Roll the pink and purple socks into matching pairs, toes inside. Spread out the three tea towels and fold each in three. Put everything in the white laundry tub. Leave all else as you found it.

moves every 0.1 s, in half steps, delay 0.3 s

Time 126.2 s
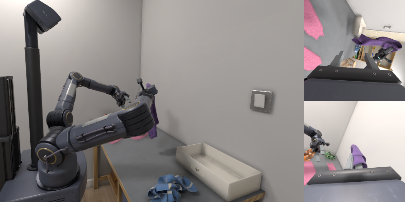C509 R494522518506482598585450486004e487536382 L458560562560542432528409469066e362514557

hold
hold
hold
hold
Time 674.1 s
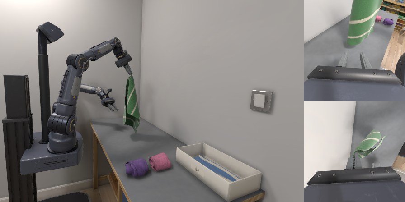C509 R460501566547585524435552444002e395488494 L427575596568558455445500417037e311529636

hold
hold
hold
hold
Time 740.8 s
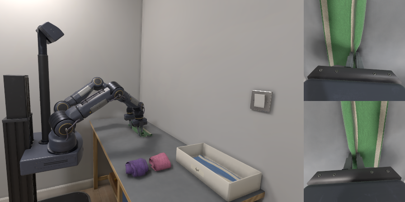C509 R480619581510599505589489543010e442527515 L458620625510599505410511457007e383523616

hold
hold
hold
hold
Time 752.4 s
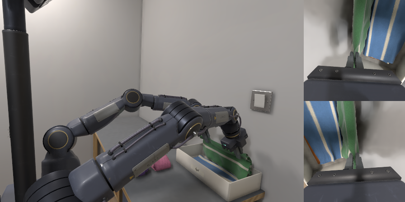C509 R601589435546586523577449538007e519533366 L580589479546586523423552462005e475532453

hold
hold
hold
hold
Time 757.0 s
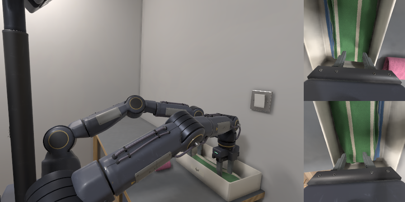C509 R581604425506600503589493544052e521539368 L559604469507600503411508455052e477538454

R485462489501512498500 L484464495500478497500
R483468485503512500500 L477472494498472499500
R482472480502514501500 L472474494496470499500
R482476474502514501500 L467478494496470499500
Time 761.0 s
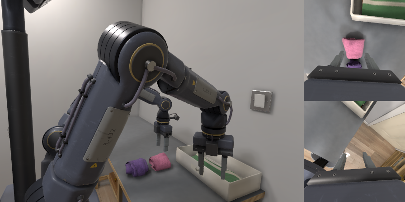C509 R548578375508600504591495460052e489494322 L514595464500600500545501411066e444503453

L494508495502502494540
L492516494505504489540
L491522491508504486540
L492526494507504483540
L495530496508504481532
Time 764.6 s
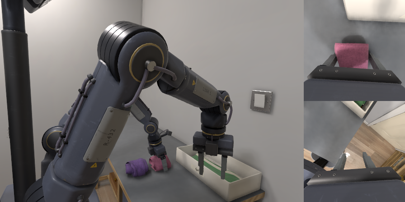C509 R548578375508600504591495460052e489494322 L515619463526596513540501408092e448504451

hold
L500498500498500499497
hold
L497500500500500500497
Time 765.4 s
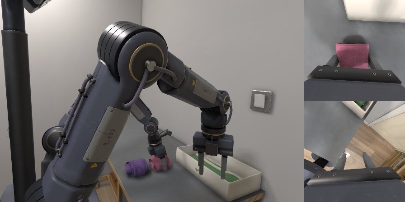C509 R548578375508600504591495460052e489494322 L515619463526596512540501408080e448504451

hold
L498500499501500498497
hold
L497498500500500500497
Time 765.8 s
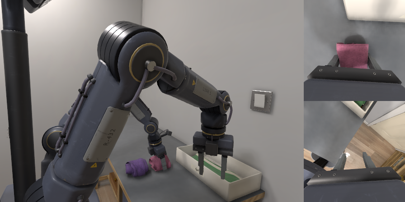C509 R548578375508600504591495460052e489494322 L515619463526596512540501408074e448504451

hold
L500498500500500500497
hold
L498500499500500500497
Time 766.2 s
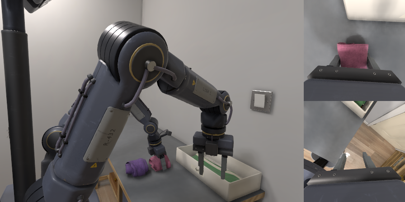C509 R548578375508600504591495460052e489494322 L515619463526596513540501408068e448504451

hold
L497498500500500500497
hold
L498498499500500500497
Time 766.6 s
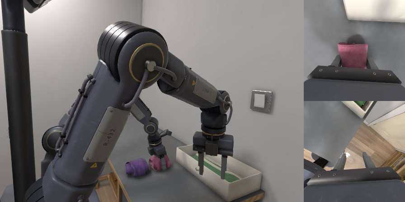C509 R548578375508600504591495460052e489494322 L515619463526596513540501408063e448504451

hold
L500500500500500500497
hold
L498500499500500500497
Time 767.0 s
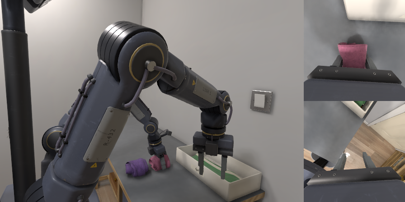C509 R548578375508600504591495460052e489494322 L515619463526596512540501408057e448504451

hold
L498498499500500500497
hold
hold
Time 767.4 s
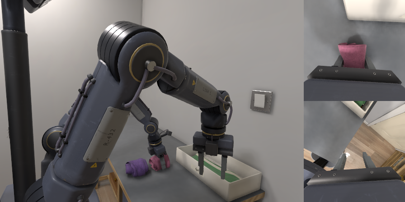C509 R548578375508600504591495460052e489494322 L515619463526596512540501408051e448504451

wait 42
L497500500500500500497
L497500500500500500508
hold
L498498499500500500497
hold
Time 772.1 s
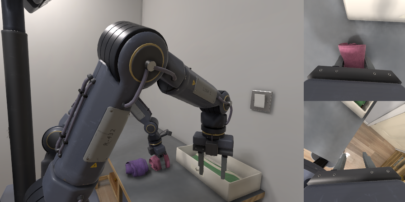C509 R548578375508600504591495460052e489494322 L515619463526596512540501408046e448504451

hold
L500500500501500498508
L500500500501500498497
hold
hold
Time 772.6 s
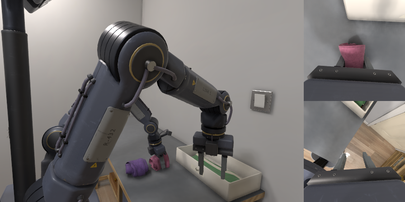C509 R548578375508600504591495460052e489494322 L515619463526596512540501408043e448504451

hold
L497498500500500500497
hold
L498500499500500500497
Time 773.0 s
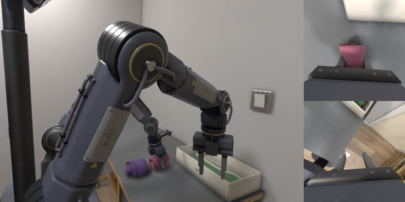C509 R548578375508600504591495460052e489494322 L515619463527596513540501408040e448504451

L498500499
L498500499500500500497
hold
L498500499500500500497
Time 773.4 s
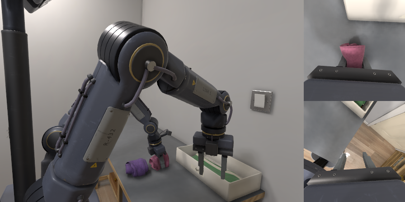C509 R548578375508600504591495460052e489494322 L515619463526596513540501408035e448504451

hold
L498498499500500500497
hold
hold
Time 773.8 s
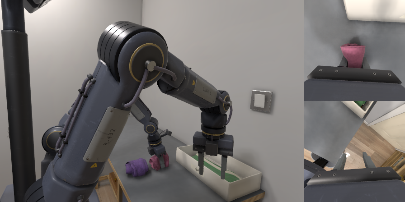C509 R548578375508600504591495460052e489494322 L515619463526596513540501408031e448504451

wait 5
L498492499
L498482499
L498470499
L500460500
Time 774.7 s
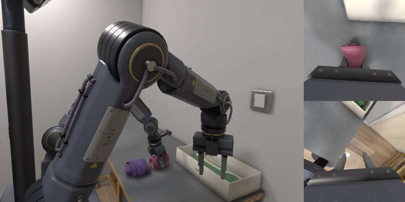C509 R548578375508600504591495460052e489494322 L515619463526596513540501408028e448503451

L500454500
L500452500
L504448498
L508446496501500498500
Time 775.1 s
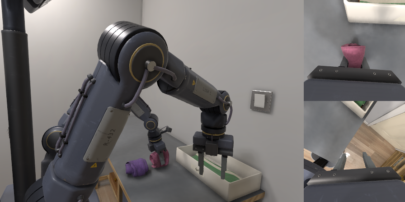C509 R548578375508600504591495460052e489494322 L515612463526596513540501408028e443501451

L510448493
L514448491
L517454490
L520462490501500498500
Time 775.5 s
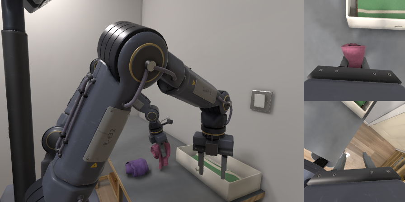C509 R548578375508600504591495460052e489494322 L516601463527595513540501408028e437498449

L523470489
L525478486501500498500
L531482485500498497500
L537484483501498496500
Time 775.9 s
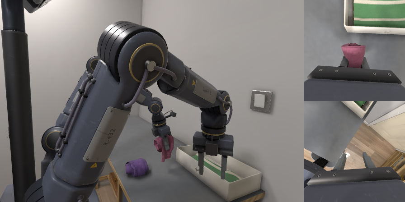C509 R548578375508600504591495460052e489494322 L521592461528595514540502408028e437497448

L541486480
L545488478501500498500
L546492481501498498500
L544494480
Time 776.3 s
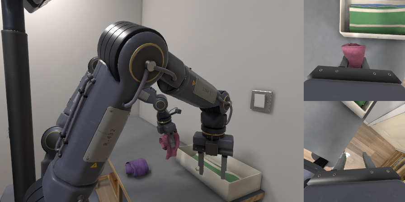C509 R548578375508600504591495460052e489494322 L528588457529595514541501409028e442498446

L533494485501500498500
L523496489500500497500
L509498494
hold
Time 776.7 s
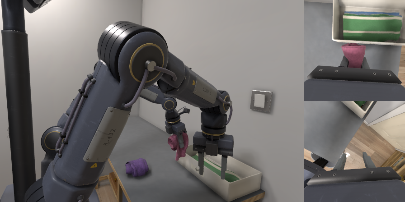C509 R548578375508600504591495460052e489494322 L538586453530594515542502409028e449501443

hold
hold
hold
hold
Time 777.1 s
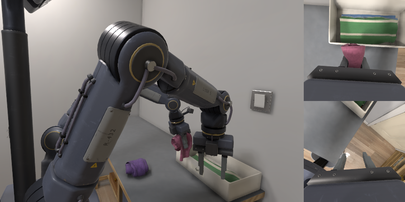C509 R548578375508600504591495460052e489494322 L541586452531594515542501409028e450501443

L500490500501500498500
L503482500
L506470499501498498500
L510462497501498496500
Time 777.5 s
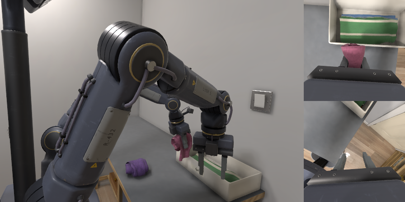C509 R548578375508600504591495460052e489494322 L540586452531594515542501409028e449501443

L514468498502498494500
L518478498
L527488500502500497500
L532496501501500496500
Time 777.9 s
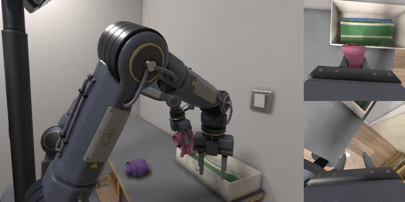C509 R548578375508600504591495460052e489494322 L543580452533593516542501409028e449500442

L536500501
L542500503502498497500
L546500504502498497500
L546500504501498496500
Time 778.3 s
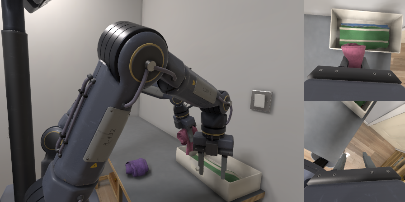C509 R548578375508600504591495460052e489494322 L549578452535592517543501410028e454503441

L542500503
L540502502502500497500
L539504501
L537506500
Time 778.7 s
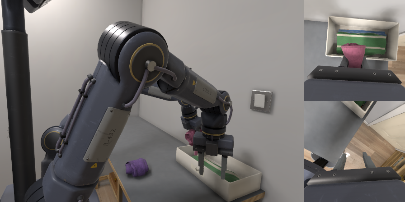C509 R548578375508600504591495460052e489494322 L559578453536591518544500410028e462509439

L533514499498500499500
L533522499
L531528498500500500500
L526532494
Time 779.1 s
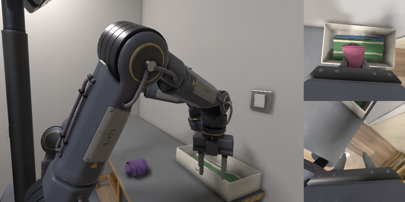C509 R548578375508600504591495460052e489494322 L568580453537591519544501410028e469516438

L520534490499500502500
L514532488
L509532484
L508532481499500502500
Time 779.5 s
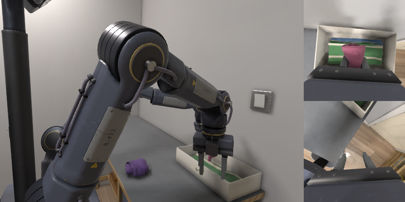C509 R548578375508600504591495460052e489494322 L575587452537591519544500410028e476524437

L508532479
L509528477499500502500
L509524474
L511524471
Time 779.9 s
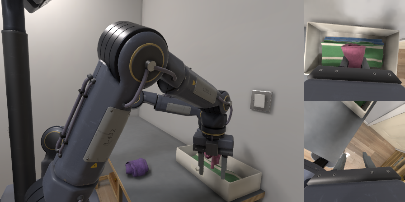C509 R548578375508600504591495460052e489494322 L578594448535592518544500410028e479529435

L514524471499500502500
L515522469
L513520468
L513518468
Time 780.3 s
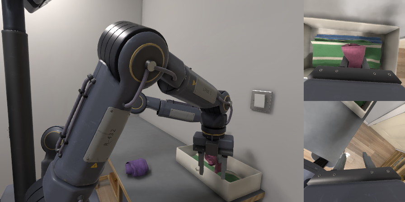C509 R548578375508600504591495460052e489494322 L580601442534592517544500410028e483534431

L511514471
L510514473
L508510479
L505506486
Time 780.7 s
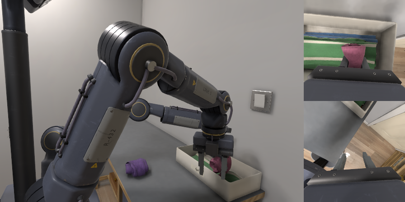C509 R548578375508600504591495460052e489494322 L584605435534593517544500410028e486541426

hold
hold
hold
L497498500
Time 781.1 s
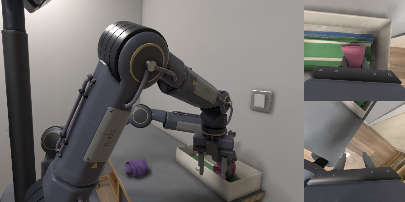C509 R548578375508600504591495460052e489494322 L586607431534593517544500410028e488544424

hold
L495504504
L494510505499500502500
L494512508
L493512507499500502500
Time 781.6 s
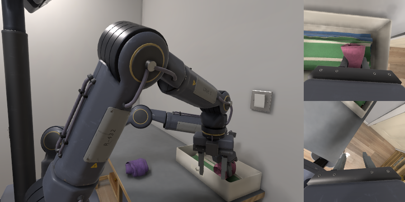C509 R548578375507600504591495460052e489494322 L586608431534593517544500410028e488544424

L493512507
L494512505
L495506506
hold
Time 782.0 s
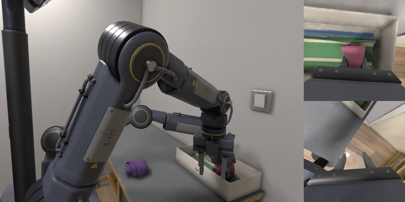C509 R548578375507600504591495460052e489494322 L585611433533593516544500410028e488545425

L497498500
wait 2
L497498500499498502540
L497498500499498502540
L497498500500500500540
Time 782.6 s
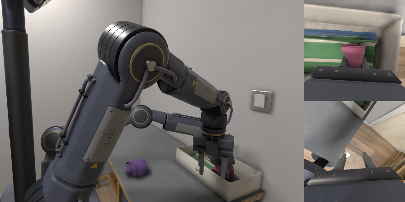C509 R548578375507600504591495460052e489494322 L585612433533593516544500410028e488545426

L497498500501500498540
L497498500500500500540
L497498500500500500540
L497498500500500500540
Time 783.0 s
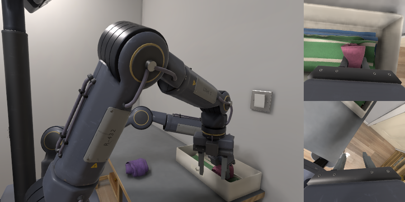C509 R548578375507600504591495460052e489494322 L585612433532593516545500411038e488545425

L497498500500500500528
hold
hold
hold
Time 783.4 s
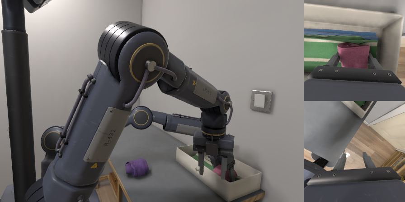C509 R548578375508600504591495460052e489494322 L585612433532593516545500411095e488546425

hold
hold
hold
L496498502
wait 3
